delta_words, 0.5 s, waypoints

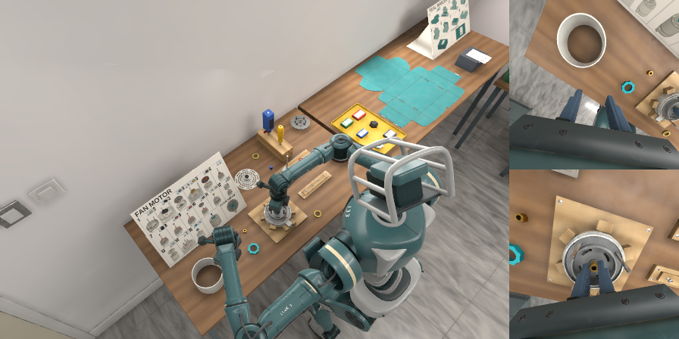R 46 1304 705, 0 100 0, 34 0 94, 15. L -135 1186 440, 0 100 0, 44 0 90, 43. Base. Camera 2147, -3 82 58, 100 4 0

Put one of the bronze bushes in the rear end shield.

R down 4 open 15 B500500500
